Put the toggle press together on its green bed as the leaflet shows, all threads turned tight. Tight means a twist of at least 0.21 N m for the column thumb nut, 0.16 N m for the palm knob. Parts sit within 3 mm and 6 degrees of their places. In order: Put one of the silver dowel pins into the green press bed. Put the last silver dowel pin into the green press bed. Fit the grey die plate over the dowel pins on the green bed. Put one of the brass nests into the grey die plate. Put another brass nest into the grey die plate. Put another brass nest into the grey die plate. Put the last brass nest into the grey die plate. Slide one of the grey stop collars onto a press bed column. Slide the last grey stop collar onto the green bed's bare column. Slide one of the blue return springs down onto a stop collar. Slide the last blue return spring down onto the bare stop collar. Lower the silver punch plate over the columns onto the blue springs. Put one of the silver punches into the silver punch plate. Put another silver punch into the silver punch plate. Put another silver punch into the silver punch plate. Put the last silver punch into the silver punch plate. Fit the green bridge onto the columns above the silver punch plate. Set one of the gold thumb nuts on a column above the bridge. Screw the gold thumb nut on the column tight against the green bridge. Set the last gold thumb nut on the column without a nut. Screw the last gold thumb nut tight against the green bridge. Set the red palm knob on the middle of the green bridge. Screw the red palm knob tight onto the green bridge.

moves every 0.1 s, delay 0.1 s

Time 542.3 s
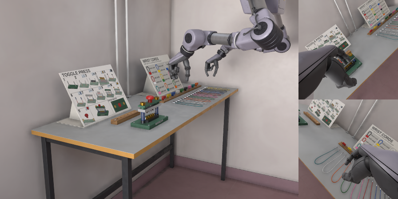C513 R601572765497599487403500525014t515527625i522567626m505543574r489540566l473538559e696520726 L538555628510599510571500429054t515488624i524419626m505419626r489460566l473462559e608503549

hold
hold
hold
hold
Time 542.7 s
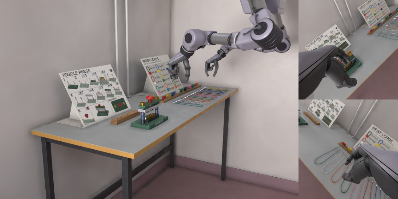C513 R601572765497599487403500525014t515527625i522567626m505543574r489540566l473538559e696520726 L538555628510599510571500429054t515488624i524419626m505419626r489460566l473462559e608503549

done
